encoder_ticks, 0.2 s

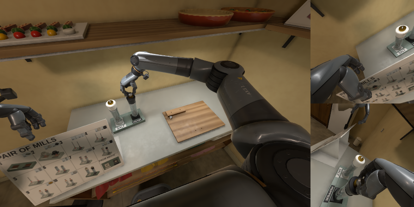R joints 80 44 -72 82 111 -57 -37, 630 -6 263, 1 0 -100, 11 99 0, 18, tips 16 29 124, 25 65 125, 6 63 124, -13 41 58. L joints 56 115 -55 114 -79 71 -145, 434 356 337, -34 -9 -94, -90 -26 35, 59, tips 17 -9 124, 27 -85 125, 6 -85 125, -16 -85 121. Torso joints 781. Base. Head -16 47. Camera 127 -22 686, 66 -19 -73, -28 -96 0
2963,2553,1232,2977,3307,1396,1626,18,16,29,124,25,65,125,6,63,124,-13,41,58,2688,3355,1419,3346,1148,2852,396,59,17,-9,124,27,-85,125,6,-85,125,-16,-85,121,781,0,0,2048,1866,2583

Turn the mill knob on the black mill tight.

2973,2592,1196,3050,3242,1467,1784,4,17,38,122,24,59,124,6,61,123,-13,42,56,2688,3358,1419,3349,1148,2851,397,60,17,-9,124,27,-85,125,6,-85,125,-16,-85,121,781,0,0,2048,1866,2583
